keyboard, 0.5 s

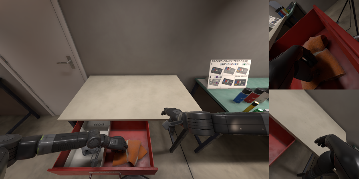R 184 463 276, -1 100 6, -15 -6 99, 96, tips 15 -13 123, 21 106 124, 4 107 125, -12 107 121, -28 105 102. L -93 680 203, 9 100 1, -99 9 -10, 19, tips 15 -31 125, 21 -64 124, 4 -65 126, -13 -62 122, -28 -62 109. Base. Camera 711, 0 63 78, 100 0 0

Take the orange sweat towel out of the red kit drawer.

L> d4 r1 x19 thumb 1 -18 -6 index 0 7 -2 middle 0 4 -2 ring 0 0 -1
